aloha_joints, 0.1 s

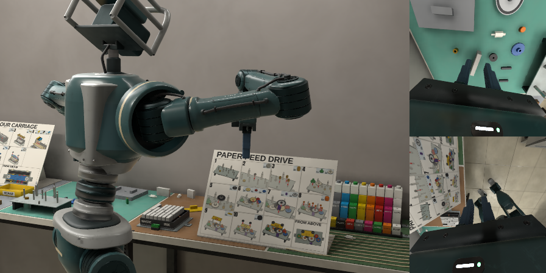R joints 104 41 -91 117 104 -93 -69, 377 -129 1115, -2 0 -100, -56 -83 1, 19. L joints 78 99 -117 62 112 -58 -110, 187 729 878, -1 -1 -100, -91 -41 1, 30. Torso joints 468. Base. Camera -477 -1322 1408, 51 85 -17, 86 -51 1
[1.361, 1.732, -2.037, 1.085, 1.962, -1.017, -1.922, 0.27, 1.818, 0.709, -1.580, 2.037, 1.822, -1.625, -1.208, 0.17, 0.468, 0.000, 0.000, 0.000]

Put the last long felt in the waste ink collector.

[1.350, 1.644, -2.151, 0.921, 2.133, -0.982, -2.154, 0.27, 1.818, 0.710, -1.580, 2.038, 1.822, -1.625, -1.208, 0.17, 0.468, 0.000, 0.000, 0.000]
